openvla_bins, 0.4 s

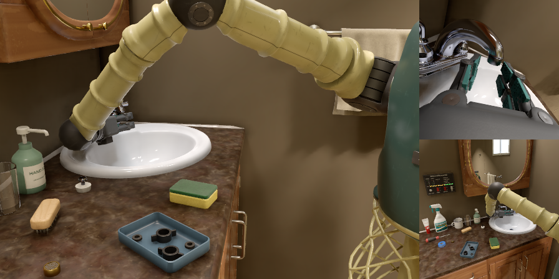R -279 -55 1211, 30 -18 94, 94 -13 -33, 44. Camera 397, 1 -95 -31

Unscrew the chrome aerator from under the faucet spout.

131 125 128 112 38 115 101
